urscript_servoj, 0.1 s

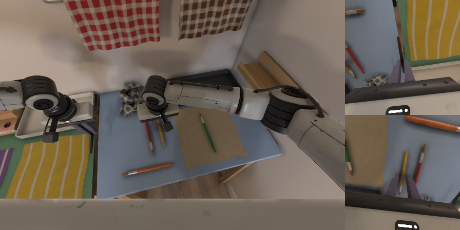R joints 65 4 -88 80 56 -82 63, 460 53 25, 16 4 -99, -25 97 0, 27. L joints 96 63 -121 117 69 -62 73, 415 306 62, 16 4 -99, -22 98 0, 11. Torso joints 376. Base. Head 0 56. Camera 141 0 573, 56 0 -83, 0 -100 0
servoj([1.1260, 0.0725, -1.5294, 1.4025, 0.9794, -1.4279, 1.1014]) # right
rq_move(201) # right
servoj([1.6672, 1.1022, -2.1195, 2.0500, 1.2124, -1.0894, 1.2757]) # left
rq_move(233) # left
set_torso([0.376])
set_base([0.000, 0.000, 0.0000])
set_head([0.0004, 0.9758])

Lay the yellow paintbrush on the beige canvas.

servoj([1.1170, 0.0662, -1.5336, 1.3844, 0.9718, -1.4158, 1.0951]) # right
rq_move(243) # left
